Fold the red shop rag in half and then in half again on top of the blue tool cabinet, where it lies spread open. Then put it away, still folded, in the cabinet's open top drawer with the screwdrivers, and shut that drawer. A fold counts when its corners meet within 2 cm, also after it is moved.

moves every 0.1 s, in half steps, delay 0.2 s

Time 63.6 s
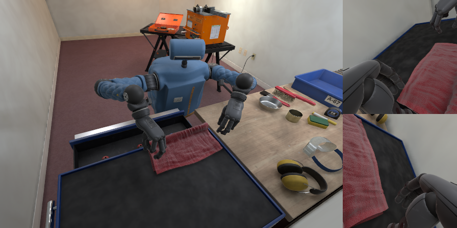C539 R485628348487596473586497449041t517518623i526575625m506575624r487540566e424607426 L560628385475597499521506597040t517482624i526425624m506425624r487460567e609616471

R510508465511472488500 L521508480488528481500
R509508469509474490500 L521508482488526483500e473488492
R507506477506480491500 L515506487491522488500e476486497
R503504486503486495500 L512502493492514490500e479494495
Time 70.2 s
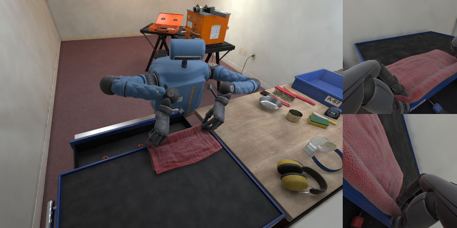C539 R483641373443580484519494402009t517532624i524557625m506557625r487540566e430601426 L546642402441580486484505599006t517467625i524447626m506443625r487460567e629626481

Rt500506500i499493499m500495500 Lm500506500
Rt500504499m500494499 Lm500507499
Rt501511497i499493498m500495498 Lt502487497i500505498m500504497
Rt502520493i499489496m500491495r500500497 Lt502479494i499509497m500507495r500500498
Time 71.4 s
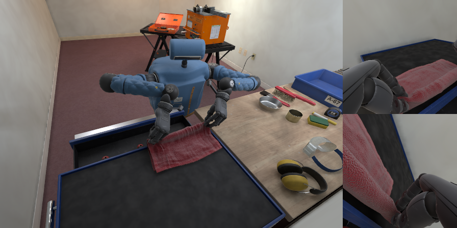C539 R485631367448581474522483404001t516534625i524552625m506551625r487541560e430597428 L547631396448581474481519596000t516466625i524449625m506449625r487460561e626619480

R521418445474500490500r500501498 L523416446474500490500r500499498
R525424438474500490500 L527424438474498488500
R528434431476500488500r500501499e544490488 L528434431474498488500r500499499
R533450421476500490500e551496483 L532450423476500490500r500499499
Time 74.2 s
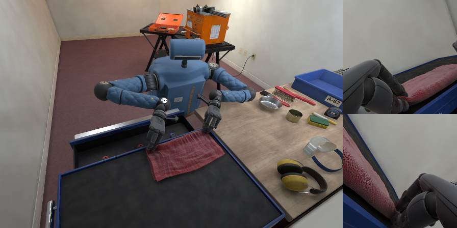C539 R483642366463572441514441420001t516534625i524551625m506551626r486543556e420610428 L545643395462571441488559580000t516465625i524447626m506449625r486457557e627642480

R502478500505500503500 L502478500505500503500
R503454497511500507500 L505454497511500505500
R505426495515500507500 L507426496515500506500e494438492
R507404496519500508500 L508406494519500508500e488422491
R505392503520500511500 L503392503522500511500e485418494
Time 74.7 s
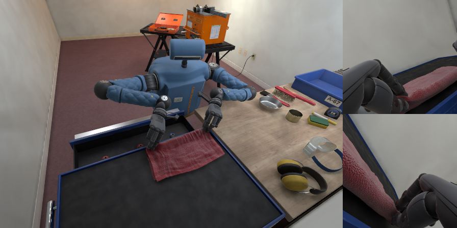C539 R483636365460574445516447417001t516534625i524551625m506551626r486543556e421606429 L546636395461574445487554583000t516465625i524448626m506449625r486457557e627634479

R499392512522500511500 L499392514524500512500
R492400525526500512500e525446516 L494398527526500512500
R488412536528500513500 L487412538528500513500
R485434548527500515500 L483436545528500513500
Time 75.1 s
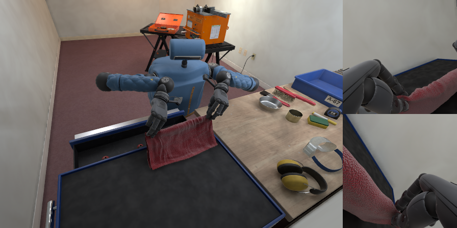C539 R483616366455578456519460410001t516534625i524551625m506551626r486543556e425598431 L546616395455578457483540590000t516465625i524448625m506449625r486457557e624621478

R484462550527500515500 L483464547528500513500
R488490532526502512500 L490492533526500512500
R498510508524500512500 L498512510524500512500
R515528471524500512500 L515528473524500512500
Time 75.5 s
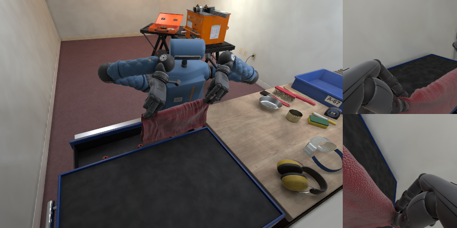C539 R480603376447581473522483404000t516534625i524551625m506551625r486543556e428589434 L542603405447581474480518596000t515465625i524448625m506449625r486457557e619610478

R530538441524502512500i499487495e567496468 L530536439524500512500
R537546427520500511500e576502464 L537546427520500511500
R537550427517500508500e574514464 L539550427517500508500
R532556433509500504500 L534556434511500505500
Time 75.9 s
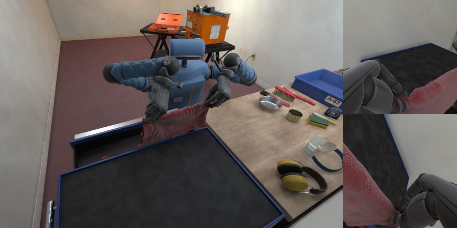C539 R483610368439579491522506403000t516534625i524551625m506550625r486543556e441588429 L545610397439579491480495598000t515465625i524448625m506449625r486457557e614614474

R528560439503500503500 L530560441
R527562445 L527562447500498500500
R526560449 L526560449
R523558452498498500500 L525558452
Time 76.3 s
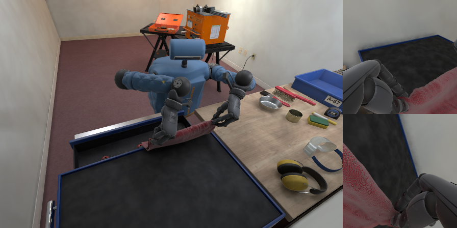C539 R490623353436577498521514403000t516534625i524551625m506550625r486543556e453594421 L553623382437577497480488597000t515466625i524449625m506449625r486457557e609621470

R522554456 L522556458e472512487
R521546464 L519546463e470500489
R517536471 L519534470e467496490
R513526478 L513524478e465496490
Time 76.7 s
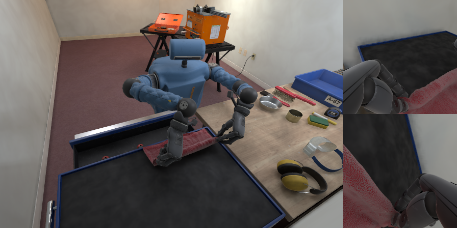C539 R495635343436577497522514403000t516534625i524551625m506550625r486543556e459600418 L557635372437577497480487597000t515466625i524449625m506449625r486457557e605624468

R507516485 L509514486e467496490
R503504495 L505506497e479498493
hold
hold
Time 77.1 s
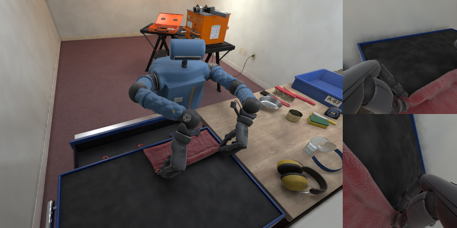C539 R498642337437577497522514403000t516534625i524551625m506550625r486543556e465604416 L560642366437577497480488597000t515466625i524449625m506449625r486457557e599623467

L501498506
hold
hold
R501496504 L500496508
L498496510
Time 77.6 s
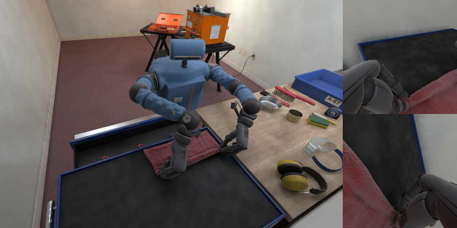C539 R498642337437577496522514403000t516534625i524551625m506550625r486543556e465604416 L560642366437577496480488597000t515466625i524449625m506449625r486457557e599623467

L500498510
hold
hold
hold
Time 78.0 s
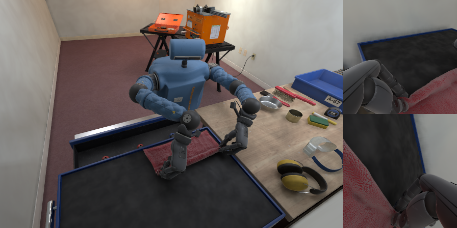C539 R498642337437577496522514403000t516534625i524551625m506550625r486543556e465604416 L560642366437577496480488597000t515466625i524449625m506449625r486457557e600623467

R502498500496500499500t502522492i499490496m500493495r500500501 L501498502496500499500t504477492i499511496m500507496
R502498499493500496500t501507497i500505500m500507499r500499505 L502498500492500498500t502493497i500496500m500493499r500502504
R503498497489500495500t501489499i502521501m500520501r500498508 L504498499489500495500t502512499i502482501m500484500r500501505e508500502
R506496493485500493500t501483499i502526500m500523500r500500507 L505496495485500493500t502519499i502475500m500480500r500503507
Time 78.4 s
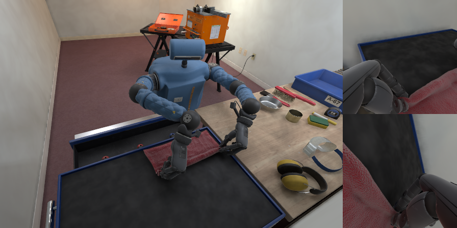C539 R498642336438578494522511403002t516533625i524551625m506552625r487542558e464604416 L560642366437578494480491597001t515466625i524448625m506447624r486458557e601624467

R506494491481500492500t500480500i502523499m500521500r500499505 L508492494481500492500t501521499i502476497m500479500r500502507
R506492491479500491500t500489500i501512498m500511499r500499504e494498501 L508494494479500491500t500511499i501487498m500487500r500501505
R506484493481500492500t500496500 L506486493481500492500t500503500m500494500
R505472497483500492500 L505474497483500492500
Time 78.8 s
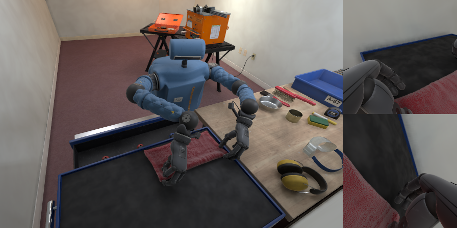C539 R499642333442580484522497403045t517516624i526577625m506577625r487541566e461604416 L562642363442580484480505598045t517485623i526422624m506424624r487460566e605624468

R502462500485500493500t500501500 L501462502485500494500i500501500
R499456506489498493500 L498456510489500495500
R491460514497486495500i500499500 L497460520500504492500
R482468523505472497500 L496466528509508490500
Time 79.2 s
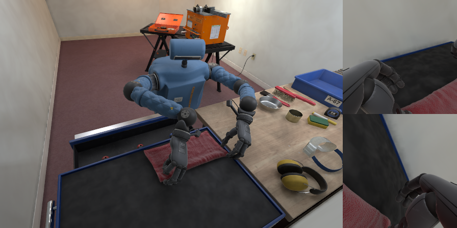C539 R500636332446581476522486404046t517516624i526578624m506578624r487540567e459602417 L562636362446581476480516597045t517484624i526422625m506423624r487460567e607623469

R478474526511466498500 L491474531513508489500
R480478526511466496500 L492480533511508486500e484470498
R482484525511466496500 L494486534509510486500
R480492526511466496500e452506514 L496492536507510485500
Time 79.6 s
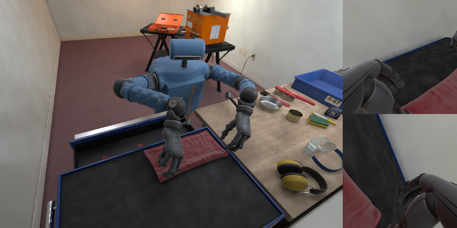C539 R496630336454583469541489410045t517516624i526577624m506578624r487540567e447600419 L561630367452586484486511598045t517484624i526422624m506423624r487460567e606617470

R480496526512466494500 L493496537508512483500
R479496528512468494500 L491496537506512481500
R480496526512468494500 L491496539504512481500
R480496526512466494500 L493496539504512481500
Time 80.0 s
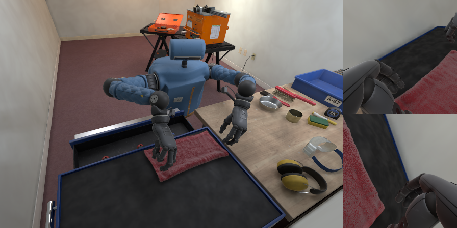C539 R492629342468588465566494425045t517516624i526577624m506578624r487540567e432603424 L560629375464593494497506600045t517484624i526422624m506423624r487460567e606612471

R480498526512466494500 L493498539503512480500
R478500526512468494500 L489498540501514478500
R478500526512468493500 L490498543501514476500
R477500528512468493500 L490500543500514475500e503482507
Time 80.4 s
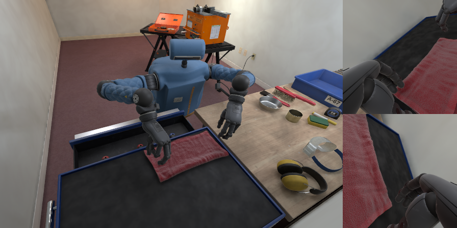C539 R488629346479592466581497441045t517516624i526577624m506578624r487540567e425607426 L558629383477597498506504600045t517484624i526422624m506423624r487460567e608609473

R479500528512468494500 L490500543499516477500e506482510
R480500526512470494500 L490500543497516477500
R485502521510476494500 L494502534498512481500
R490498516505484495500e498502500 L496498526499508485500
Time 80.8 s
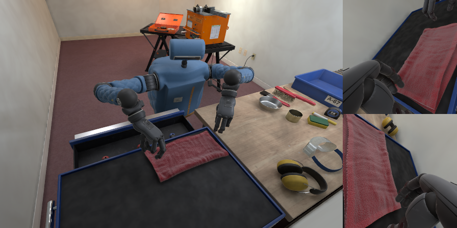C539 R483630353493596472594496465045t517516624i526577624m506578624r487540567e419612428 L556630393498600498519502598045t517484624i526422624m506423624r487460567e610604476

R496498509502492499500e502498499 L496498516
Re505500497 L499498506499502498500
hold
R501496502500500500500
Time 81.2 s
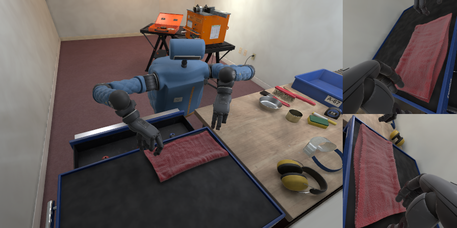C539 R481631355498596474596495473045t517516624i526577624m506578624r487540567e418613429 L556630396505600497523501597045t517484624i526422624m506423624r487460567e611603477

hold
hold
L501496504
R507498497500496500500 L496496501499504498500
R517498488498490501500 L488496499497510495500
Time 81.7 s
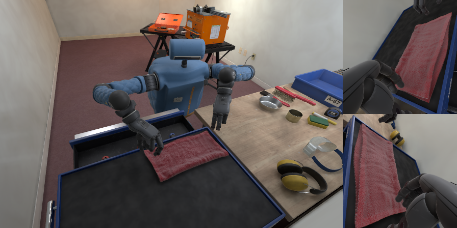C539 R482630354498596474596495473045t517516624i526577624m506578624r487540567e418613429 L556630395505600497524501597045t517484624i526422624m506423624r487460567e611603476

R531498481494484501500 L479498495494516490500
R547498474492478500500 L469500491491522484500
R555500474490474500500 L460502489490526481500
R559502477490474500500 L454502485488528483500e462502485
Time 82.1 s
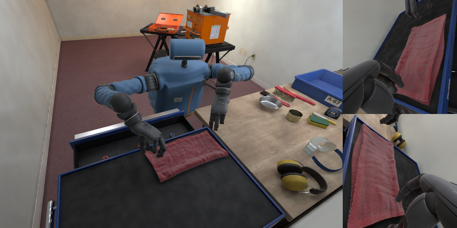C539 R486631350500596471598494482045t517516624i526577624m506578624r487540567e425612424 L552630394510599493533503594045t517484624i526422624m506423624r487460567e607603475

R559500483490476498500 L452504485487530485500e461494489
R560500491492478498500 L452504485485528484500e461492491
R558502499492478500500 L450506484483528484500e464506488
R556506505494480501500 L449508482485528486500e462514485
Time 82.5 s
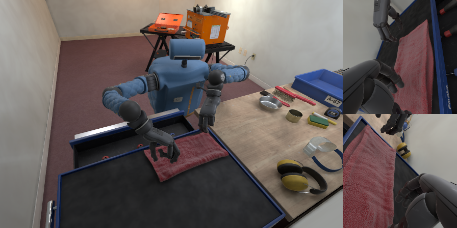C539 R500631345507594465600493502045t517516624i526577624m506578624r487540567e436612419 L542631389521596481553505585045t517484624i526422624m506423624r487460567e598601473

R557502511494480499500 L447506480484528488500
R557502519495482497500e533500489 L445508481482528488500
R558506526495484497500 L445510481480528487500
R559510528496484499500 L446514477480528489500
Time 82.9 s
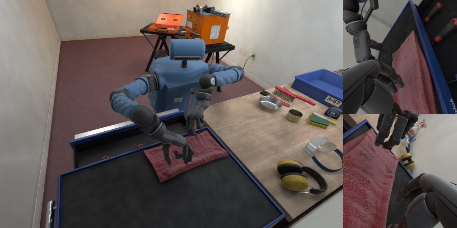C539 R513633345514592463598493518045t517516624i526577624m506578624r487540567e443612416 L530633384525590465571508570045t517484624i526422624m506423624r487460567e590604470

R552518524498488500500 L452520479485522493500
R541524520498494500500 L463526483491512496500
R525528514 L475526492494506499500
R514528509 L488526499
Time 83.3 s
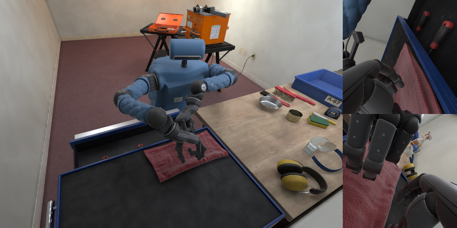C539 R524636350518591462596493527045t517516624i526577624m506578624r487540567e447613415 L520637378524584451582509556045t517484624i526422624m506423624r487460567e584608468

R505522505 L498520501
R501508504
hold
hold
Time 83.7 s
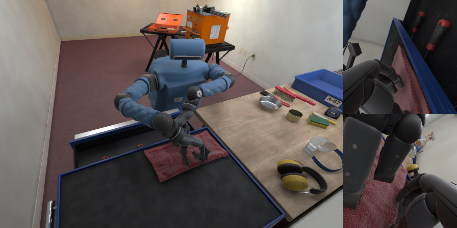C539 R527643351518591462596493528045t517516624i526577624m506578624r487540567e446617414 L516643377523582448584510554045t517484624i526422624m506423624r487460567e582612466

R501496504500498500500 L501498504
L501498504
hold
hold
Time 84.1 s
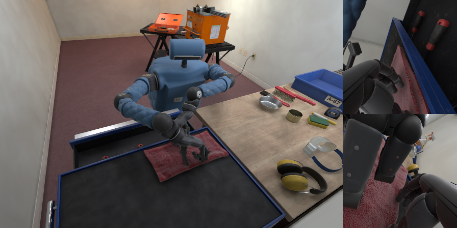C539 R527643351519591462596492529045t517516624i526577624m506578624r487540567e446617414 L516643377523582448584510554045t517484624i526422624m506423624r487460567e582612466

hold
L501496502
L504496501
hold
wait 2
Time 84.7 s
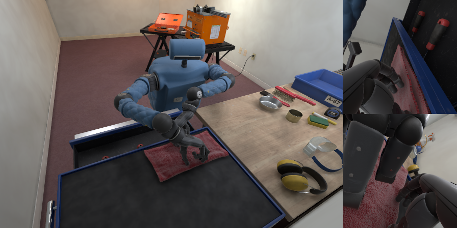C539 R527643351519591462595493529045t517516624i526577624m506578624r487540567e446617414 L516643376523582448584510554045t517484624i526422624m506423624r487460567e582612466

R499502504 L499500504
R501510504 L499504504
R501508502 L499504504
R501502502
hold
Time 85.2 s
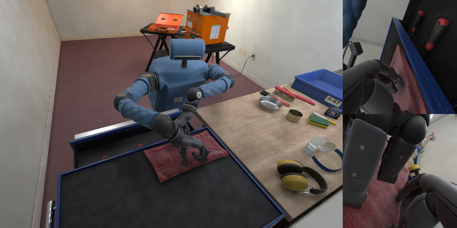C539 R527644351519591462595493529045t517516624i526577624m506578624r487540567e446617414 L516644376523582448584510554045t517484624i526422624m506423624r487460567e582612466

Ri500501500
R501502502500502500500t500505500i500496500m500495500 L501500502t500495500i500505500m500505500
R501502504500502498500
R501502504500504498500t500505500i500496500m500495500 L500500502498496501500t500495500m500505500
R501502502500504498500t501505500i500496500m500495500 L499500504497496503500t500495500i500504500m500505500
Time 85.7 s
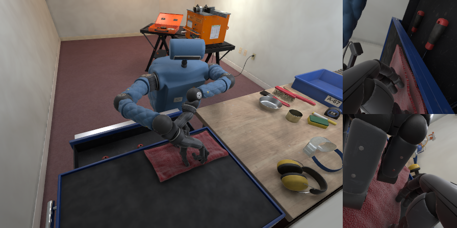C539 R527644351518591462596492528041t516518624i526576624m506575624r487540567e446618414 L516644376523582448584510554041t516483624i526425625m506425624r487460567e582612466

R501502502500504498500t501505500i500496500m500495500 L499500504499496504500t501495500i500504500m500505500
R503504503500504498500t501505500i500496500m500495500 L501500502499496504500t501495500i500504500m500505500
R501504504502506499500t501505500i500496500m500495500 L500500502497496503500t501495500i500505500m500505500
R500504502503506497500t501505500i500496500m500495500 L499500504497494503500t501494500i500505500m500505500
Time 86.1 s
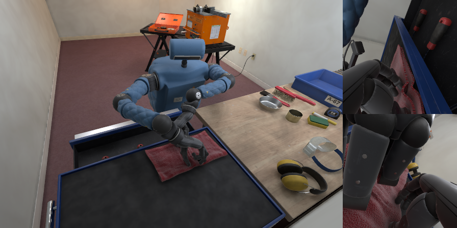C539 R528645352519590461596490525031t516523624i526571624m506568624r487540567e444618414 L516644376523582448582513556029t516477624i526430625m506432624r487460567e582612466

R501504502503506497500t501506500i500496500m500495500 L499500504499494504500t501494500i500505500m500505500
R501504502503508497500t501506500i500495500m500495500 L501500502499494504500t501494500i500505500m500505500
R501504502501508496500t502506500i500495500m500495500 L501502502497492505500t501494500i499505500m500505500
R501506502501510496500t502506500i500495500m500495500 L501500504497492505500t501494500i499506500m500505500
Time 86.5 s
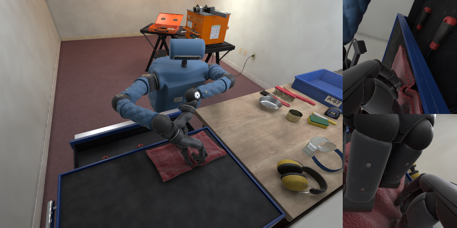C539 R528645352519590462597488521022t515527624i525567625m506563624r487540567e443618414 L516645376523582448579515559019t516472624i525434625m506437624r487460567e582612466

R501506504503508497500t502506500i500495500m500495500 L499500504499494506500t502494500i499506500m500505500
R501504502t502506500i499495500m500495500 L500502502t502493500i499507500m500505500
Rt502507500i499494500m500495500 Lt502492499i499507499m500506499
R501506502t502507500i499494500m500494500 Lt502491499i499508499m500506500
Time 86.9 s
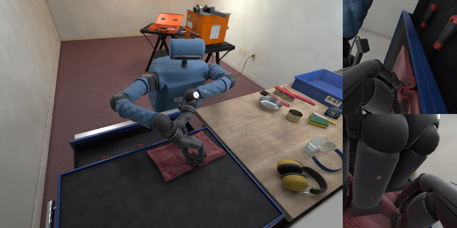C539 R528645352520590462598485515011t515532624i525563625m506557625r487540567e441619415 L516645376523582447575520563010t515467624i525439625m506443625r487460567e583612466

Rt501503499i499493499m500494499 Lt502496499i500505499m500506500
Ri499492499m500493499 Li500503499m500507499
Rt502505498i499494499m500495498 Lt502490498i499507498m500504498
Rt502514497i500494498m500495497r500500499 L501504504t503482495i499510497m500506496r500500498
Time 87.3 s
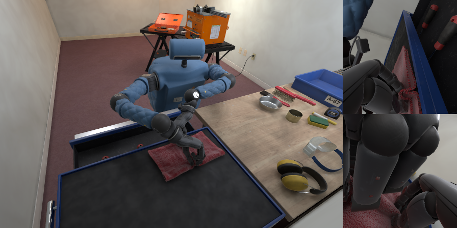C539 R528644352520590462598484515006t515533625i524558626m506553626r487540567e441619415 L515645376522582447575520563006t515467625i524442626m506447626r487460567e583612466

Rt503522494i499491496m500492495r500500497 Lt504475491i499514495m500509494r500500497
Rt504527491i499489495m500490494 Lt504473490i499514494m500511493
Rr500500497 Li499514495m500511494r500500497
Rm500489494r500500497 Lr500500497
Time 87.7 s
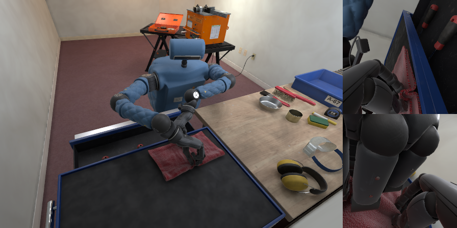C539 R528645352520590462598484515003t515535624i524557625m506553626r487540565e441619415 L516645376523582447575520563003t515465625i524444625m506446625r487460564e583612466

Rr500500497 Lr500500497
R501504502r500500497 L501500504r500500497
R501500502r500500497 L501496504r500500497
R501494502 L501492504
